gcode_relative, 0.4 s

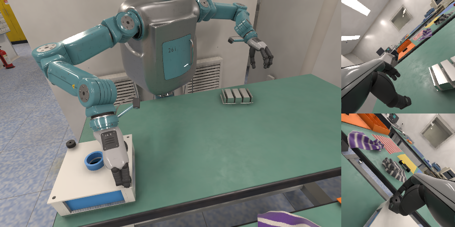R 505 -565 107, 0 0 -100, 89 -46 0, 12, tips 16 28 125, 16 64 125, 7 45 69. L 461 239 132, 32 -11 -94, -88 33 -34, 61, tips 15 -9 125, 21 -85 125, 4 -85 125. Base. Camera 819 -666 503, -62 53 -57, 69 72 -8

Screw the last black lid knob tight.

T1 G91 G1 X0.0 Y0.0 Z0.0 A0.0 B0.0 C0.0 S18.6
T1 M100 (thumb) -9.5 -14.1 1.5
T1 M100 (index) 4.6 12.8 2.3
T2 G91 G1 X0.0 Y0.0 Z0.0 A0.0 B0.0 C0.0 S61.1
